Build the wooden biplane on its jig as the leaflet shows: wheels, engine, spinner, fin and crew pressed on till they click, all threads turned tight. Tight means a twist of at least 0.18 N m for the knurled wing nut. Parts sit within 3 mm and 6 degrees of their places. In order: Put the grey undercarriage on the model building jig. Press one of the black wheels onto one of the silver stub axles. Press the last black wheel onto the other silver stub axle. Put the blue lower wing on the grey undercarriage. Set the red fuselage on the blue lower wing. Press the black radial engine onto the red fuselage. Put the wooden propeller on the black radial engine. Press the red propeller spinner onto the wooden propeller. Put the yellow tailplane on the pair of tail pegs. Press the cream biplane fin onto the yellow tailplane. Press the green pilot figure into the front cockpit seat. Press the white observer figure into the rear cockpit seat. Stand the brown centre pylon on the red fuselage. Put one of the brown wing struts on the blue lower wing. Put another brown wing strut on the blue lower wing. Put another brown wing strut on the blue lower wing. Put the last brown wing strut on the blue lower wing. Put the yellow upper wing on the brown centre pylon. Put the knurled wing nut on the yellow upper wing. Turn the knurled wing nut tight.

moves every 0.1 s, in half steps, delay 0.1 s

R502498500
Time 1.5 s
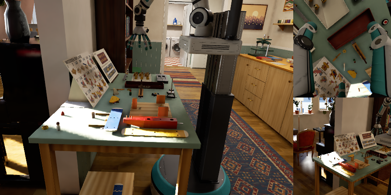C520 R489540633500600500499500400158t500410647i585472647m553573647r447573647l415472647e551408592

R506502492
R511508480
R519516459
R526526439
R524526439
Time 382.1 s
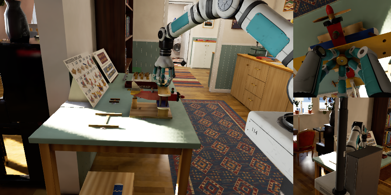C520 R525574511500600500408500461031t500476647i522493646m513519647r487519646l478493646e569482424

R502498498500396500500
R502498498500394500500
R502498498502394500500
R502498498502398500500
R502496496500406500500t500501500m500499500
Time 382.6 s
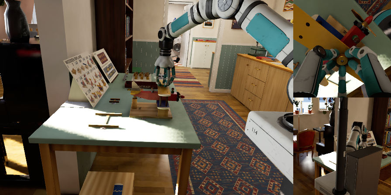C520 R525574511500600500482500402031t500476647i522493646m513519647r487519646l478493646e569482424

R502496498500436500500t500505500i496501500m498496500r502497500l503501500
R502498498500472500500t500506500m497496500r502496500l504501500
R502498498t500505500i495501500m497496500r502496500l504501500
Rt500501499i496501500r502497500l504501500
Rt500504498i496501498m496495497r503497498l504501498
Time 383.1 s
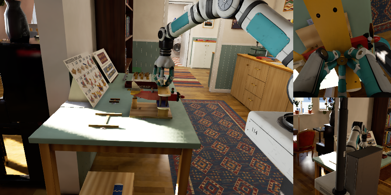C520 R525574511500600500531500405023t500481647i519494647m512516647r488516646l480494646e569481424

Rt500508495i491503494m493491493r506492494l509503494
Rt500512494i487504492m490487491r508489492l513504492
R500496498500502502500
R500496498500528502500m491488492
R502496498500566500500
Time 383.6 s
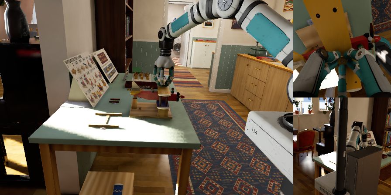C520 R525574511500600500527500404020t500482646i517495645m511515646r490514645l482494645e569482424

R502496498500590500500
R502496498500600500500
R502496498500604500500
R502496498500606500500
R502496498500606500500
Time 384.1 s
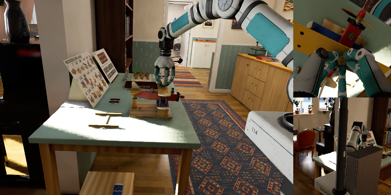C520 R525575511500600500443500418020t500482646i517495645m511514646r490514645l482494645e569482424

R502496498500606500500
R502496498502606500500
R502496498502606500500
R502496498500604500500
R502496498500604502500
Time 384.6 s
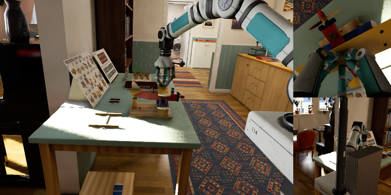C520 R525575511500600500400500503020t500482646i517495645m511514646r490514645l482494645e569481424

R502496498500606502500
R502496498500606500500r506490494l511505494
R502496498500606500500
R502496498500604500500
R502496498500604500500
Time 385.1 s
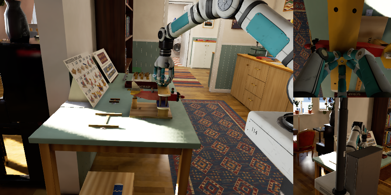C520 R525575511500600500448500586020t500482646i517495645m511514646r490514645l482495645e569482424

R502496498500606500500
R502496498500606500500
R502496498502606500500
R502496498502606500500
R502496498500604502500
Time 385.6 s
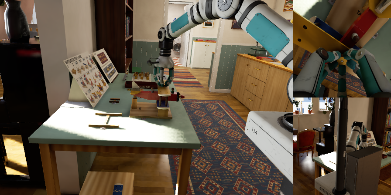C520 R525575511501600500544499590020t500482646i517495645m511514646r490514645l482495645e569482424

R502496498500604502500
R502496498500606500500
R502496498500606500500
R502496498500606500500
R502496498500604500500
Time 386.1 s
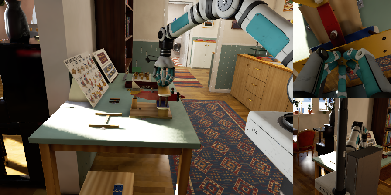C520 R525575511500600500599500512020t500482646i517495645m511514646r490514645l482495645e569482424

R502496496502604500500
R502496496502604500500
R502496498500598500500i489503494m490488491
R502496498500580500500
R502496498500544500500
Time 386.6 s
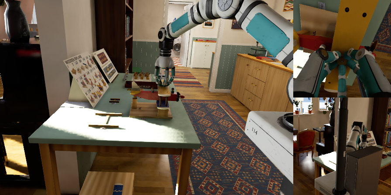C520 R525575511500600500568500427020t500482646i517495645m511514646r490514645l482495645e569482424

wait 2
Rt500509496i490503495m492489493r505491495l510503495
Rt500504498i496501498m496495497r502496498l504501498
Rt500500499i501500500m500501500r500501500l500501500
Rt500499500l499500500
Rm500501500r500501500
Rt500499500i500500499r499500500l499500500
Rt500498499i502499499m501501499r498501499l498499499
